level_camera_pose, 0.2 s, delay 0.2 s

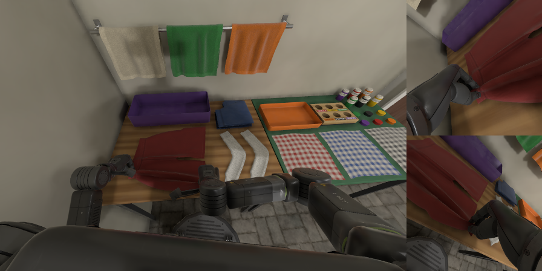R 2 579 199, 0 100 0, -7 0 100, 0, tips 16 38 125, 22 53 126, 4 51 126, -13 47 122, -28 49 109. L -325 603 260, 0 100 0, 8 0 -100, 0, tips 15 -35 125, 21 -50 126, 3 -49 125, -13 -47 122, -28 -49 110. Base. Head 5 52. Camera 1419, 0 80 61, 100 0 0
R501645300500600500493500600000t500500500i500500500m500500500r500500500l500500500 L419651315500600500508500400000t500500500i500500500m500500500r500500500l500500500 B500500500 E500500

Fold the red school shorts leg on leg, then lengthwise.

R500635301t504537480i497478490m501490494r500501500 L419647315500600500507500400000t505461481i498520490m502509495l500499500
